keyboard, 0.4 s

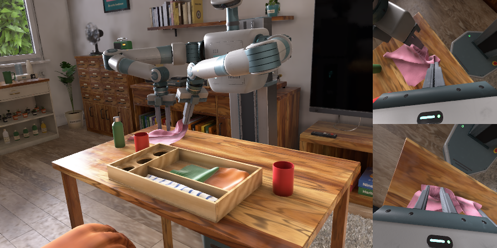R -135 436 1447, 0 100 0, 95 0 -32, 34. L -26 387 1373, -25 91 33, 92 11 38, 2. Base. Camera 460, -2 28 96, 100 6 0

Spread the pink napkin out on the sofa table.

R> a1 f9 L> x2
